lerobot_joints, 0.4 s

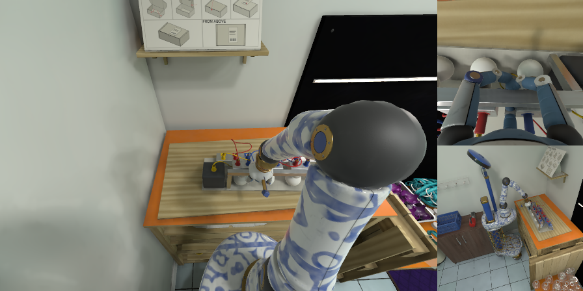R joints 17 10 12 136 -4 20 -61, 424 -31 967, 24 -1 -97, 50 86 12, 0, tips 0 -5 133, -7 4 125, -9 5 139. Torso joints 571. Base. Head -3 46. Camera 21 147 1597, 70 -4 -72, -5 -100 0
{"j1.pos": 17.1, "j2.pos": 9.7, "j3.pos": 12.3, "j4.pos": 136.1, "j5.pos": -3.7, "j6.pos": 20.4, "j7.pos": -60.9, "grip.pos": 0, "thumb_x.pos": 0.0, "thumb_y.pos": -5.0, "thumb_z.pos": 132.8, "index_x.pos": -6.6, "index_y.pos": 4.3, "index_z.pos": 125.0, "middle_x.pos": -8.8, "middle_y.pos": 5.4, "middle_z.pos": 139.1, "t1.pos": 571.1, "forward.pos": 0.0, "left.pos": 0.0, "turn_left.pos": 0.0, "pan.pos": -3.0, "tilt.pos": 45.8}

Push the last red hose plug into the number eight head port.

{"j1.pos": 17.1, "j2.pos": 10.1, "j3.pos": 12.2, "j4.pos": 135.2, "j5.pos": -3.9, "j6.pos": 20.9, "j7.pos": -61.0, "grip.pos": 6, "thumb_x.pos": 0.0, "thumb_y.pos": -13.9, "thumb_z.pos": 132.2, "index_x.pos": 8.4, "index_y.pos": 16.0, "index_z.pos": 132.0, "middle_x.pos": -11.3, "middle_y.pos": 6.5, "middle_z.pos": 132.6, "t1.pos": 571.3, "forward.pos": -0.1, "left.pos": 0.1, "turn_left.pos": 0.0, "pan.pos": -3.0, "tilt.pos": 45.9}
